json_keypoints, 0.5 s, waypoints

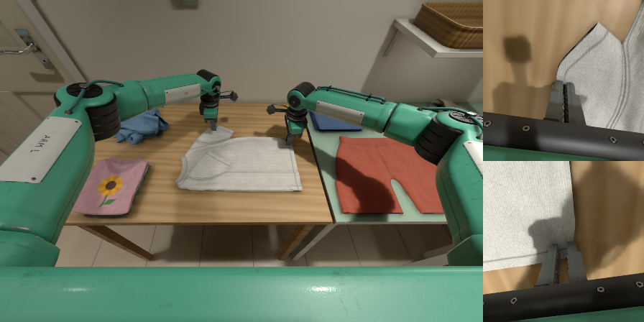R 675 -192 15, -1 1 -100, 100 1 -1, 11. L 756 117 14, 1 1 -100, -100 -1 -1, 3. Base. Head 0 53. Camera 129 -1 603, 60 0 -80, 0 -100 0
{"right": {"points": [675.9, -193.4, 134.5, 659.7, -192.4, 14.6, 690.9, -192.2, 14.5]}, "left": {"points": [755.5, 115.9, 134.4, 744.7, 117.0, 14.3, 768.0, 117.2, 14.5]}, "base": [0.0, 0.0, 0.000], "head": [-0.001, 0.921]}

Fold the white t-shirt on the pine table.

{"right": {"points": [676.2, -193.8, 131.3, 663.0, -192.9, 11.4, 688.1, -192.7, 11.2]}, "left": {"points": [755.5, 116.5, 131.8, 746.1, 117.6, 11.8, 766.1, 117.8, 11.9]}, "head": [-0.003, 0.921]}
